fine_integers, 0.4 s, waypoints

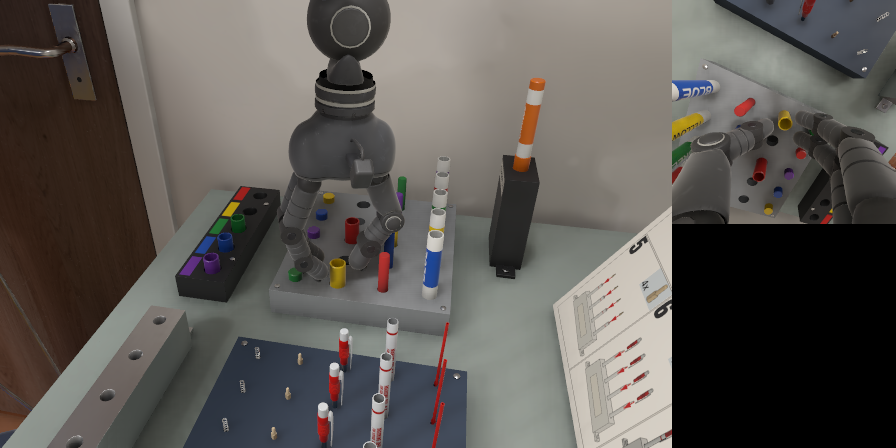R 675 -81 36, -4 -3 -100, -100 -9 5, 26, tips 0 -25 177, 15 24 178, -15 24 178. Camera 633 -598 418, 6 83 -55, 100 -8 -1
67464,-8052,3568,22774,-20879,-180,2633,0,-2515,17694,1517,2374,17801,-1517,2361,17801

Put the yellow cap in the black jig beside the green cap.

67514,-8127,3497,22759,-20880,-194,1867,0,-1915,17694,1517,1874,17801,-1517,1860,17801
